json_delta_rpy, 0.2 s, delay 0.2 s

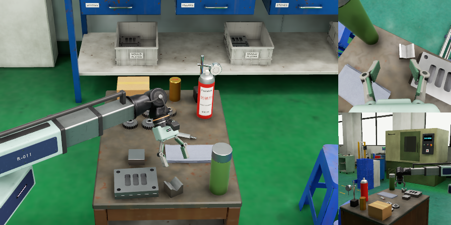R 568 453 86, 47 -41 -78, -66 -75 0, 74. Base. Camera 912 -866 1263, -22 78 -58, 96 28 1

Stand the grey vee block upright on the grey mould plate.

{"arm": {"position": {"x": 0.0, "y": -1.5, "z": -0.6}}}
